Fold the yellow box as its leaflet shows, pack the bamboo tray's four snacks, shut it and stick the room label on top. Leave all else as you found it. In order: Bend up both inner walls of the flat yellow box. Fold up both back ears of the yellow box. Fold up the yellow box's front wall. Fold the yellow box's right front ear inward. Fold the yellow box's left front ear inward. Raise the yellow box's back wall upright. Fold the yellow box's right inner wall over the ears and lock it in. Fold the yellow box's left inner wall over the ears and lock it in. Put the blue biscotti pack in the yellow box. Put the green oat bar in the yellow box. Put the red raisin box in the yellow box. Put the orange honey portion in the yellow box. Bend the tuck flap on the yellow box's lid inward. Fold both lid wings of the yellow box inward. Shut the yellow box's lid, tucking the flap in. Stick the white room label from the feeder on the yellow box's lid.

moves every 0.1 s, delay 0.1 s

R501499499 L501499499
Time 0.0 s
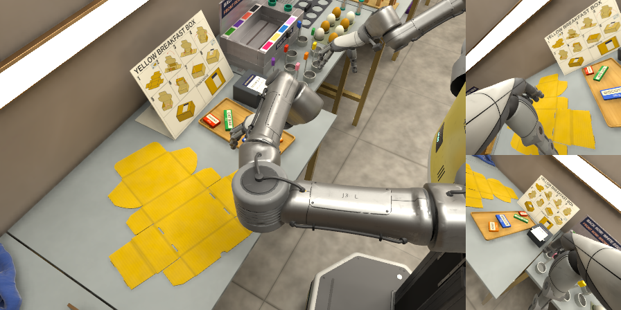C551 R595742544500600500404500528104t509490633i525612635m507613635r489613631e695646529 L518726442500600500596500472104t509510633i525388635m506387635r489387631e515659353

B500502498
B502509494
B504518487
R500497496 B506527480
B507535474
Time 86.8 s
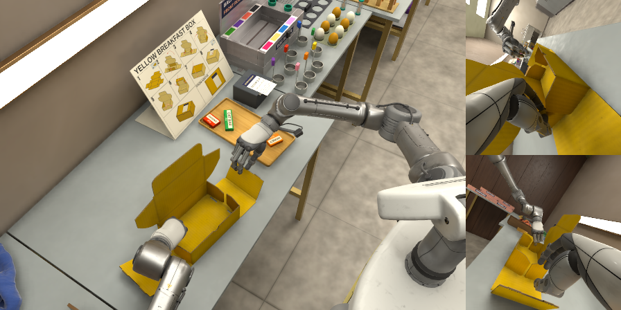C551 R512764451471590468428457445018t516535632i525570634m507569634r489544570e627723461 L453779395465586536440509421000t519457621i520443623m507451567r489453560e450725272

R505503504t500505499i500498500m500498500r500500499
Rt499496501i500500501m500501501r500500501
hold
R500500499r500500501
R500510499497500503500
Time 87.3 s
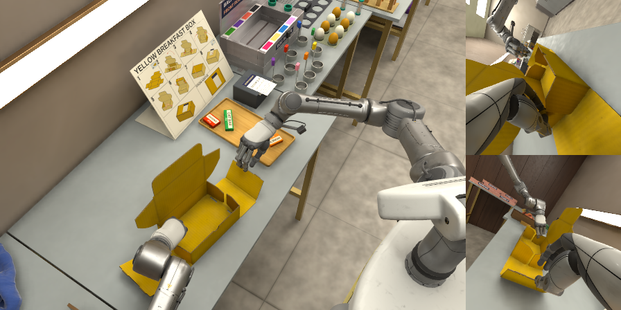C551 R514766453474592471427462444024t515531634i525572636m507571635r489543572e627722462 L453779395465586536440509421000t519457621i520443623m507451567r489453560e450725272

R499521498494500505500
R497526497494500505500
R495523495497500503500
R496513495499500501500
hold
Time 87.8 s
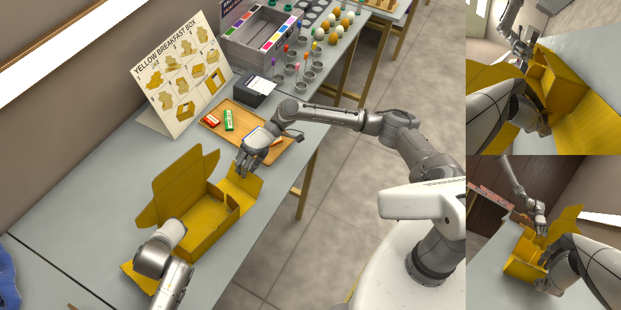C551 R513776452468588465429453447026t515529634i525572636m507571636r489543571e625731458 L453779395465586536440509421000t519457621i520443623m507451567r489453560e450725272

hold
hold
hold
Rt500503500i500496500m500498500
Rt501506500i500493500m500495500
Rt501506500i500493500m500494500
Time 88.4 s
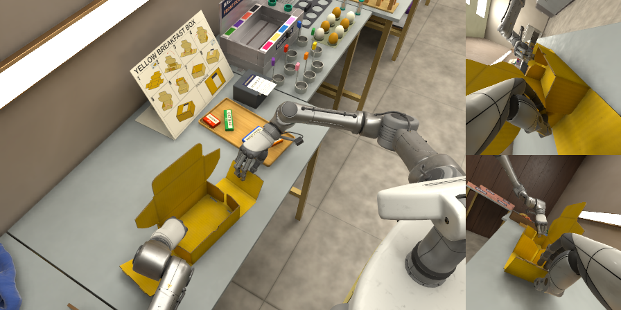C551 R512776452468588465429453447021t515532635i525569636m507569636r489543571e625731458 L453779395465586536440509421000t519457621i520443623m507451567r489453560e450725272

Rt501506500i500492499m500494500
Rt501505500i500493499m500494500
Rt501505500i500493500m500494500
Rt501505500i500495500m500494500
Rt501505500i500495500m500494500
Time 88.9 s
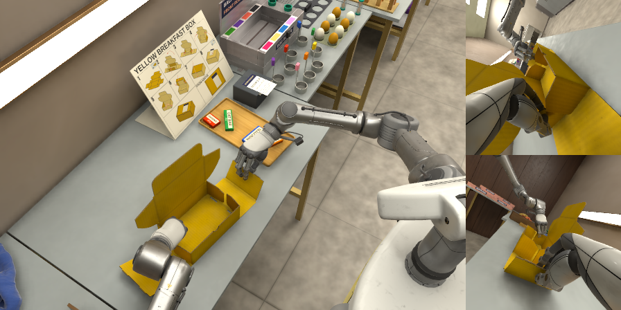C551 R512776452468588465429453447003t517540635i526558636m507560636r489543571e625731458 L453779395465586536440509421000t519457621i520443623m507451567r489453560e450725272

Rm500495500
Rt501507497i499496498m500497497r500500499
Rt501515494i498494497m499494495r500500497
Rt502521491i498492496m499491494
Rt502519492r500500497
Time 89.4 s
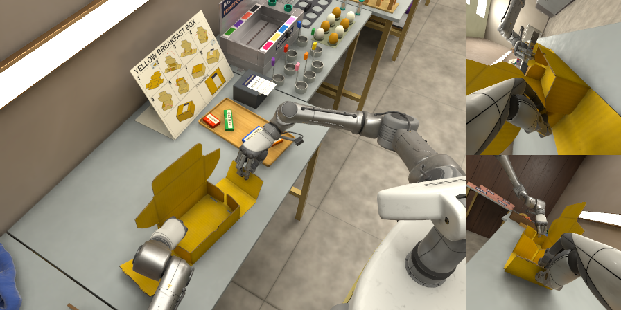C551 R512776452468588465429453447000t517542634i525555635m506558635r489544569e625731458 L453779395465586536440509421000t519457621i520443623m507451567r489453560e450725272

Rt502518493i498491497r500500497
R499494498501500499500t501518493r500500497
R498487497502500498500t501518493r500500497
R495479494504500497500t501518493r500501497
R493473491505500496500t501518493r500501497
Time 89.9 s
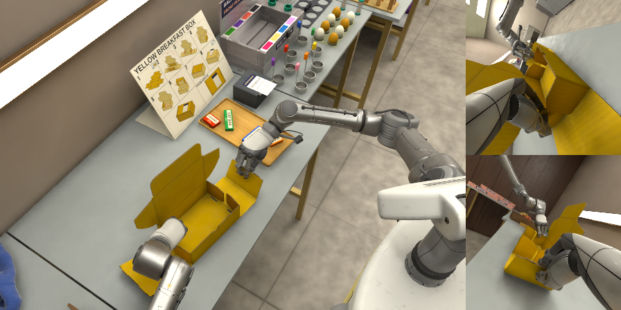C551 R511772451471590467428457445000t517542634i526555635m507558635r489544564e625728459 L453779395465586536440509421000t519457621i520443623m507451567r489453560e450725272

R490471488506500495500t501518493r500501497e492474512
R487472485506500495500t501518493e488475511
R484474483506501495500t501518493r500501498
R483477480506501495500t501518493
R481481478506500495500t501518493r500502499
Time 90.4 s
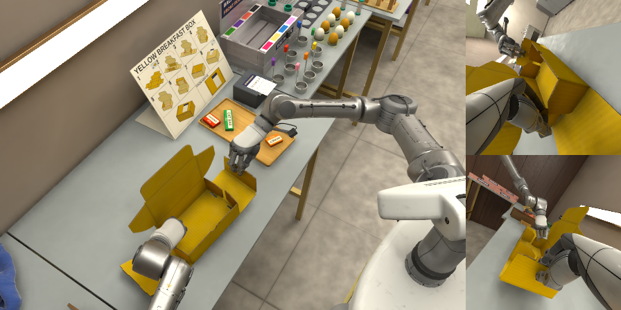C551 R505759444480595478424470442000t517541634i526556636m507558635r489545561e619716464 L453778395465586536440509421000t518457621i520443623m507451567r489453560e450725272

R479485476506500495500t501519493i497491496 Lt505480491i504519489
R477488473506500495500t501519493
R478492474505500496500t501519493
R492499490501500500500t501520493m500493496 Lt502479491i504520487
R509505510496500504500t501521492i499493497 Lt502478491
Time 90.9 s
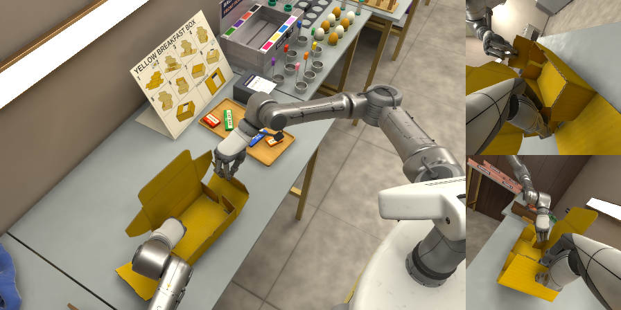C551 R498754435487598486423481440000t517539634i525554635m507557635r489547560e608711465 L452778395465586536440509420000t518459621i519443624m507451567r489453560e450725272

R520510523493500506500t502522492 Lt502478491
R522512524492500507500t501521492 Lt502478491
R515510516t501520493m499492496 Lt502479491i504519488
R506504506498500502500t501520493 Lt502479491
Rt501519493 Lt502479491
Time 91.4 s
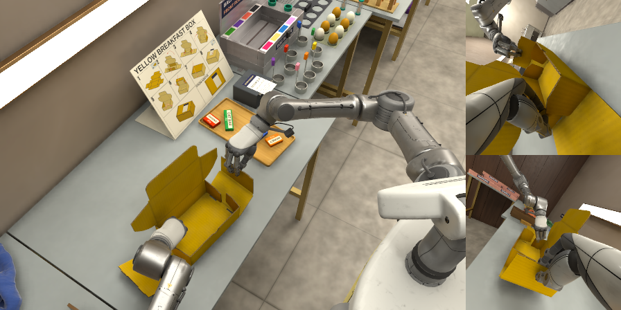C551 R505758443480595478424471442000t517541634i526555635m507558635r489547560e619716464 L453779395465586536440509421000t518458622i520444623m507451567r489453560e450725272

Rt501519493 Lt502479491
R500500499t501519493 Lt502479490
R501501500t501516494i498494497m499493496 Lt502479490
R506505505497500503500t500506498i499498499m499497499 Lt502479490i504518488
R511510511494500505500t500499500i500501500m500501500 Lt502479490
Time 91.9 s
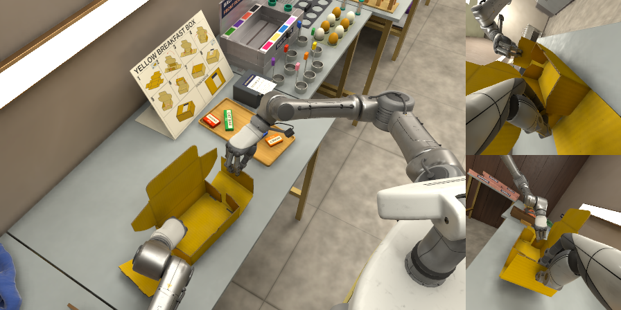C551 R505759443479595477425469442000t517541634i525555635m507558635r489547560e620717464 L453779395465586536440509421000t518458622i520444623m507451567r489453560e450725272

R511511511495500505500 Lt502479491
R507508507t500499500i500501500e504505498 Lt502479491
R503502503499500500500i500501500m500501500 Lt502479491
R502496502t500498500i500503500m500503500 Lt502479491
R505490504499500501500t499494500i500508500m500507500r500499503 Lt502479491
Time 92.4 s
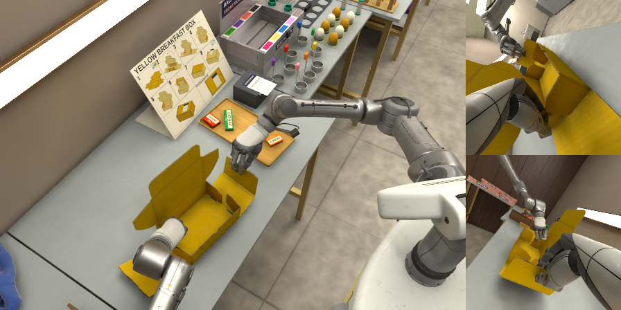C551 R508762447475593472426463444004t517539634i526557635m507560636r489547560e623719463 L453779395465586536440509421000t518458622i520444623m507451567r489453560e450725272

R507484507498500502500t499491500i500512501m500509500r500499505 Lt502479491
R509481509497500503500t498489500i500513501m500511500r500499506 Lt502479491
R510481510496500503500t498489500i500513500m499511500r500499506 Lt502479490
R514490514495503502500t498489500i500512500m499511500r500499505 Lt502479490
R518500519494506501500t498489500i500512500m500511500r500498504 Lt502479490i504518489
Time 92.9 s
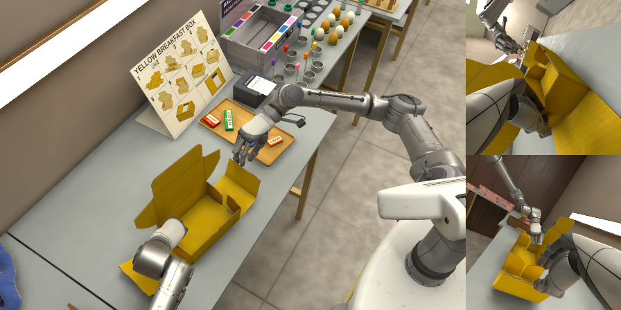C551 R513754452470590467427457447035t514524634i526576636m507576635r489545568e628718463 L453779395465586536440509421000t518458622i520444623m507451567r489453560e450725272

R521507521493508500500t498489500i500511500m500511500 Lt502479491
R520507521493508500500t499493500e517502496 Lt502479490
R513505514496506500500t500498500r500500501 Lt502479490
Lt502479490
R500500500 Lt502479490
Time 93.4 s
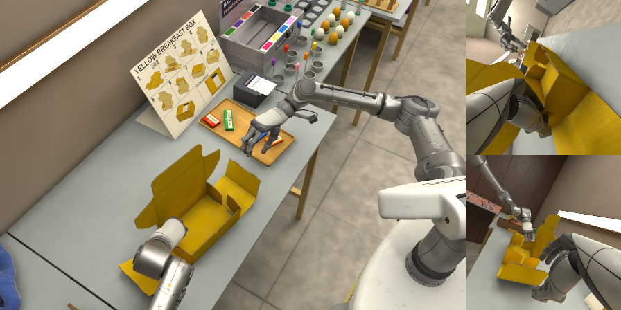C551 R520757460466587463422452459055t513515634i526586636m507587635r489544571e636718461 L453779395465586536440509421000t518458622i520444623m507451567r489453560e450725272

Lt502479490
R500501499500500499500 Lt502479490
R502514498502501497500 Lt502479490
R503530498505502494500 Lt503479490
R501540496506503493500 Lt503479490
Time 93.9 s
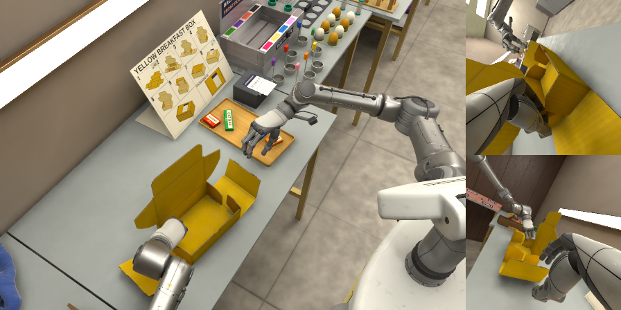C551 R521763460470589466420457459055t513515634i526586636m507587635r489544571e636719461 L453779395465586536440509421000t518458622i520444623m507451567r489453560e450725272

R498540494506503493500 Lt503479490
R494539490507504492500e491505500 Lt503479490
R490537488507504492500e487502502 Lt503479490
R489528486507504492500e486502502 Lt503479490
R488516485507504493500e487499503 Lt503479490
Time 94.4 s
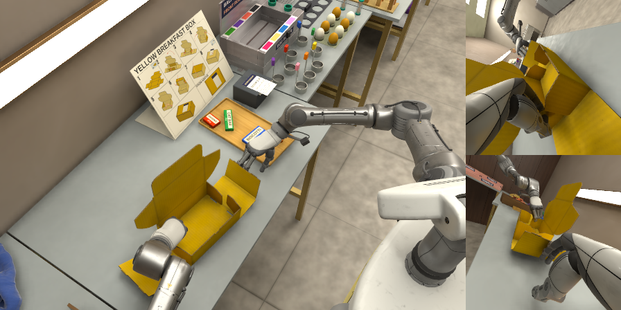C551 R518783456482596479411475461055t513515634i526586636m507587635r489544571e632722461 L453779395465586536440509421000t518458622i520444623m507451567r489453560e450725272

R490505487505503496500e490497503 Lt503479490
R492500490 Lt503479490
R495497494496499504500 Lt503479490
R496495496491496509500 Lt503479490
R496494497489494513500i500503500 Lt503479490
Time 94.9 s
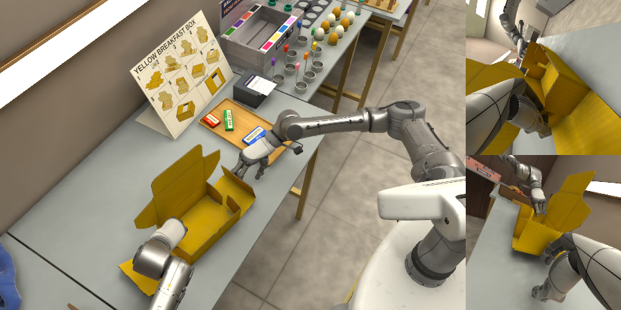C551 R515783452479595476412471461053t513515634i525584635m507586635r489544571e630724461 L453779395465586536440509421000t518458622i520444623m507451567r489453560e450725272

R496494496489494514500i501504500 Lt503479490
R495493495490494514500 Lt503479490
R494493494490494514500i501505500 Lt503479490i504517490
R493492493490494515500 Lt503479490
R492492492490494515500 Lt503479490
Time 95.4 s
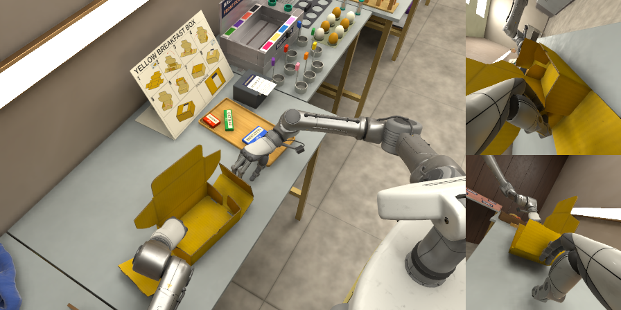C551 R511779449458579455430440461054t513515634i526585635m507587635r489544571e627737454 L453779395465586536440509421000t518458622i520444623m507451567r489453560e450725272

R490492490492493515500 Lt503479490
R488492488494493514500i500505501 Lt503478490
R486492486497493512500i500505500e477512493 Lt503478490
R485492485499493510500 Lt503478490
R484492483500494508500i500502500 Lt503478490
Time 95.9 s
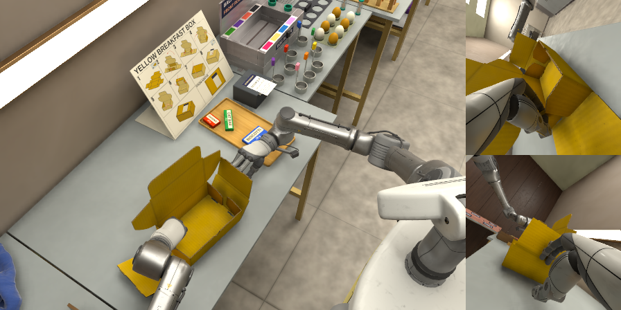C551 R505775443449565444448425459056t513515634i526590635m507584635r489544571e618746449 L453779395465586536440509421000t518458622i520444623m507451567r489453560e450725272

R483492481501496505500i500498500m500503500 Lt503478490
R483492480501498502500i500496500m500504500 Lt503478490
R483492479 Lt503478489
R483493479502500499500e490497502 Lt503478489
R483495479503500498500m501503501 Lt503478489
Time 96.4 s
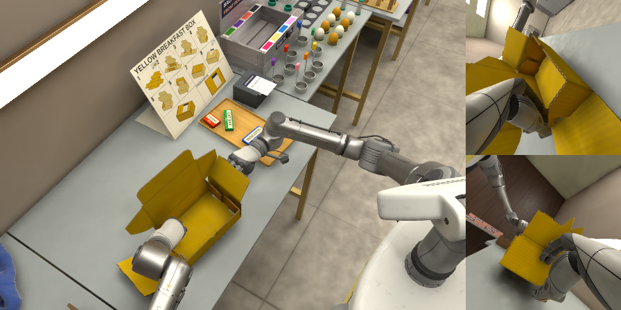C551 R497770434447563443454422457053t513515634i526584635m507585634r489544571e613747447 L453779395465586536440509421000t518459622i520444623m507451567r489453560e450725272

R486498484503500497500 Lt502479491i504519488
Ri500504501m500505502 Lt502478490
Ri500506501m500508502 Lt502477490
Ri500507501 Lt502477490
Ri500508501m500509502 Lt502477490
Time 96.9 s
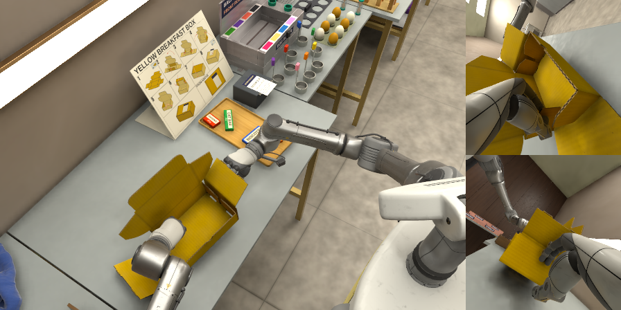C551 R495770432448564444453424456051t513515634i526582635m507583634r489544571e612747448 L452778395465586536440508420000t518460622i520444623m507451567r489453560e450725272

R497505498503499497500i500509501m499510502 Lt502477490
R500508502504499496500m499511502 Lt502477490
R501513506506500493500i500509501 Lt502477491
R502517509509500491500i500508500m499509501 Lt502477491
R503519511512500489500m499507501 L504507501t502477491
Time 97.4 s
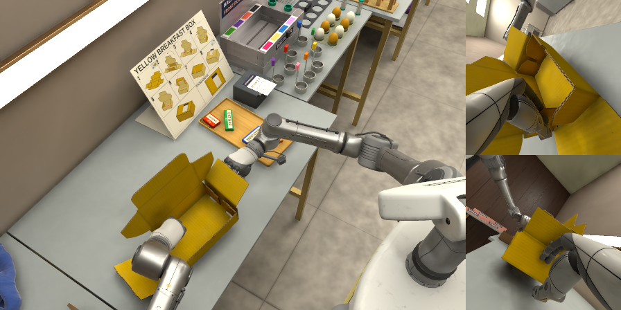C551 R496774435452571448448430451058t513515634i526589636m507590636r489544571e612744450 L452778395465586536440508420000t518460622i520444623m507451567r489453560e450725272

R504517512513500488500 L502506501t502477491
R507512513511500490500i500499500m500503501 L501505501t502477491
R510507514507500493500i500495500m500501500 L501503501t502478490
R516502517503500497500i500494500m500499500e506490507 L501502501t502478490
R520498520499500500500m500499500 L501501500t502479490
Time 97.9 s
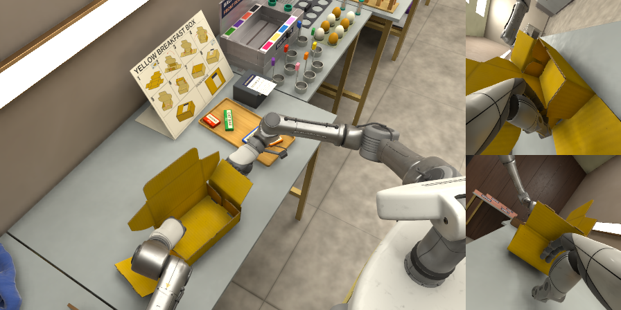C551 R501781443462583459441444442058t513515634i525588636m507591636r489544571e614738454 L452779395465587536440509421000t518458622i520445623m507451567r489453560e450725272

R524495521496500503500m500498500 Lt502479491
R526495520494500505500m500498499 Lt502479491
R526494518494500506500m500497499 Lt502479491
R524494516493500506500m500497499 Lt502479490
R516496510495500504500 Lt502479490
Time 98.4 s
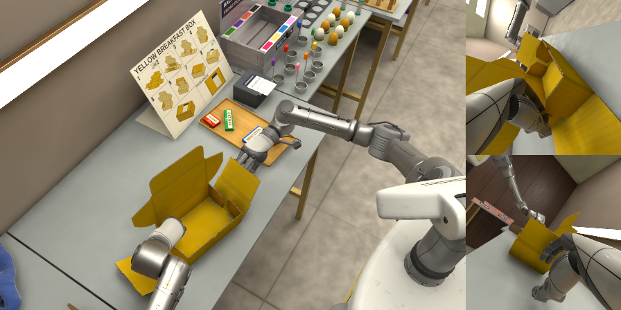C551 R513778453455575451446434448056t513515634i525587636m507588636r489544571e622740453 L452779396465587536439509421000t518458622i520445623m507451567r489453560e450725272

R506498503498500502500 Lt502479490i504519487
Lt502479490
Lt502479490
Lt502479490
R501500498 Lt502479490
R504498491500503500500e511500499 L499499499t502479490
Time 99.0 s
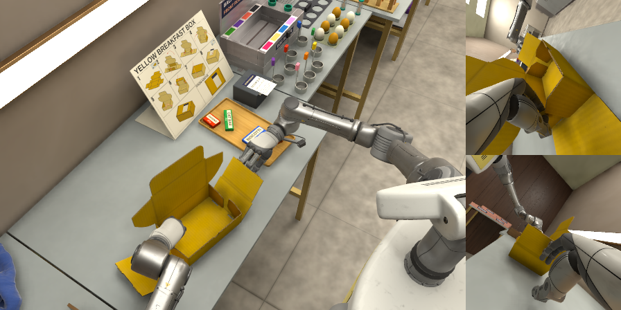C551 R514777454454573450447432450055t513515634i525587636m507587635r489544571e622740452 L452779396465587536439509421000t518458622i520445623m507451567r489453560e450725272

R506495482499507501500e525502496 L497498498t502479490
R502493478498506502500e519505494 L497498498t502479490
R493492479497503503500e503508494 Lt502479490
R486491483497500503500e492506497 Lt502479490
R484490484498500503500e490504499 Lt502479490
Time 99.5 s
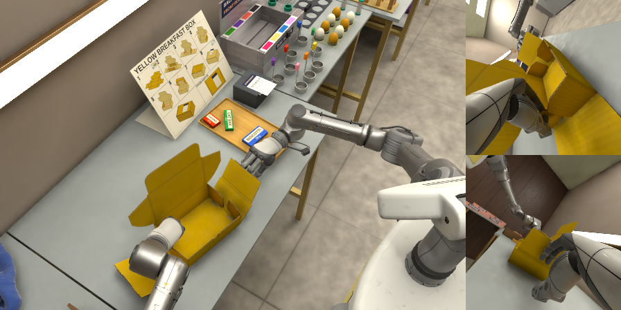C551 R514775445448570451445429456055t513515634i525587636m506587635r489544571e629742450 L451778395465587536439509421000t518458622i520445623m507451567r489453560e449723272

R483488484498500503500 Lt502479490
R484487483498500502500 Lt502479490
R490491488 Lt502479490
R496496494 Lt502479490
Rm501501500 Lt502479490
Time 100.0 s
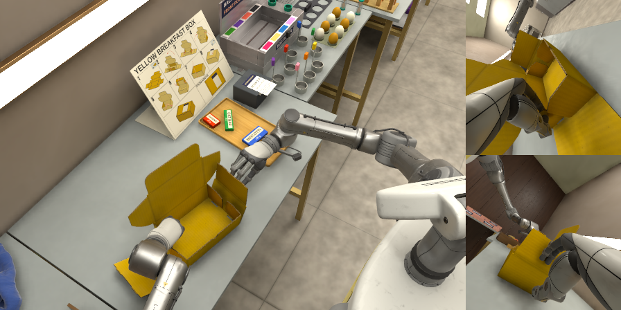C551 R506770439446567449448426458055t513515634i525587636m506586635r489544571e626743450 L451778395466587536439509421000t518458622i520445623m507451567r489453560e449723272

Lt502479490
Lt502479490
R497497496 L501503499t502479490
R493494492501500499500 L502506498t502479490
R489493488502500498500 Lt502479490
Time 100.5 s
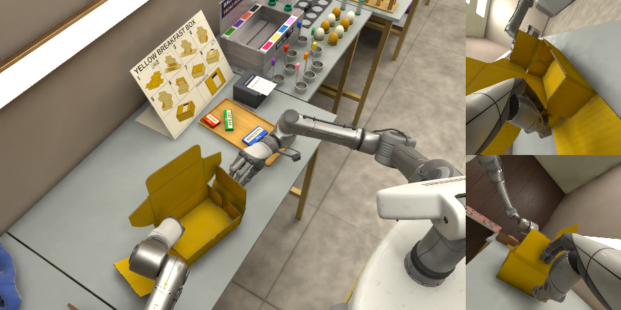C551 R505769437447568449447426457055t513515634i525586636m507587635r489544571e625743450 L451779395465587536439509421000t518458622i520445623m507451567r489453560e449724272

R487493486502501498500m499501500 L501504498t502479490
R484495484502500498500 Lt502479490
R482497483502500499500e485496504 Lt502479490
R481500482502500499500i501503500m500499500 Lt502479490
R482503482502500498500 Lt502479490
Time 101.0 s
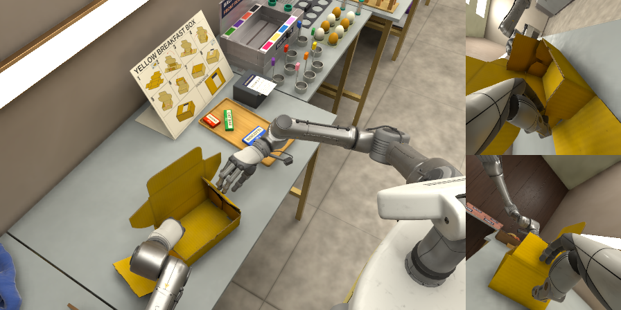C551 R497767430449571452445430455054t513515634i525585635m506587635r489544571e619741452 L451779395465586536439509421000t518458622i520445623m507451567r489453560e450724272

R488503488 Lt502479491
Rm500502501 Lt502479491
R500500498i500499500 Lt502479491
Rm500503501 Lt502479490
Lt502479490
